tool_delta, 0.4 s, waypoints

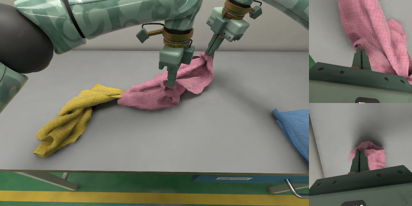R 207 220 456, -16 98 15, 48 21 -85, 2. L 54 250 317, 1 100 2, 40 -2 92, 2. Base. Head 0 48. Camera 485, 0 74 67, 100 0 0

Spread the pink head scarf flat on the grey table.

R490495492500500527498 L512476484499501510498 B500500500
